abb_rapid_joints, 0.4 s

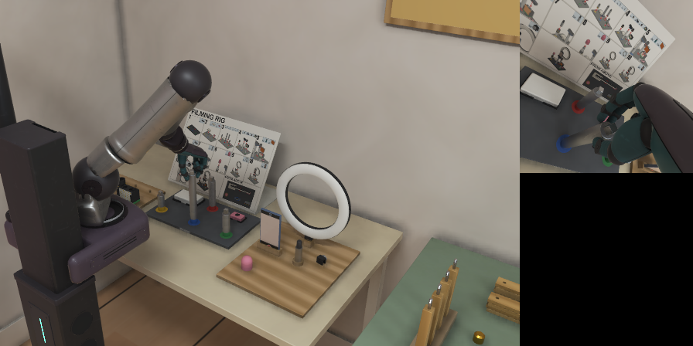R joints 49 45 70 130 72 -47 -80, 465 51 937, -1 -1 -100, 100 -10 -1, 22, tips 15 28 124, 24 64 125, 6 65 125, -10 40 66, -21 39 60. Torso joints 703. Base. Camera -679 -1016 1781, 72 50 -47, 58 -81 2
MoveAbsJ [49.2,44.6,70.4,129.6,72.2,-46.5,-80.3], vmax, fine, tool0;
g_MoveTo 21.5;
Set_thumb [15.4,27.9,124.4];
Set_index [24.0,64.1,125.5];
Set_middle [6.5,64.8,125.4];
Set_ring [-9.8,40.0,66.1];
Set_little [-21.3,38.6,59.5];
Set_torso [703.1];
Set_base [0.0,0.0,0.0];

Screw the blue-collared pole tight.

MoveAbsJ [57.5,44.3,69.5,128.9,73.4,-26.5,-107.0], vmax, fine, tool0;
g_MoveTo 3.9;
Set_thumb [16.5,40.1,121.4];
Set_index [23.1,57.2,123.7];
Set_middle [6.4,58.0,123.6];
Set_ring [-9.8,40.0,64.1];
Set_little [-21.3,39.6,57.5];
